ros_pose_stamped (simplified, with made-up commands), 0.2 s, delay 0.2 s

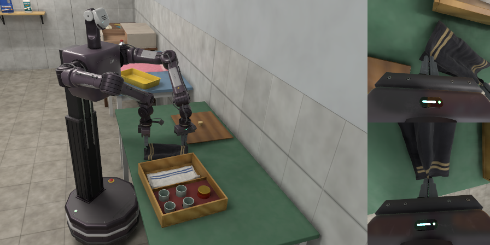R 391 -10 70, 0 0 -100, 51 -86 0, 2. L 572 108 69, 0 0 -100, -56 -83 0, 2. Base. Camera 1232 -1249 1027, -39 79 -48, 89 46 5
right_pose: {position: {x: 0.3909, y: -0.0097, z: 0.0701}, orientation: {x: 0.964, y: 0.264, z: 0.002, w: 0.001}}
right_gripper: {position: 0.0020}
left_pose: {position: {x: 0.5720, y: 0.1085, z: 0.0694}, orientation: {x: -0.956, y: 0.293, z: 0.001, w: 0.001}}
left_gripper: {position: 0.0017}
base: {forward: 0.0000, left: 0.0000, turn_left: 0.000}

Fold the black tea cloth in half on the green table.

right_pose: {position: {x: 0.3716, y: 0.0239, z: 0.0350}, orientation: {x: 0.966, y: 0.260, z: 0.002, w: 0.001}}
right_gripper: {position: 0.0000}
left_pose: {position: {x: 0.5523, y: 0.1423, z: 0.0351}, orientation: {x: -0.956, y: 0.294, z: 0.001, w: 0.001}}
left_gripper: {position: 0.0000}
base: {forward: 0.0000, left: -0.0001, turn_left: 0.001}
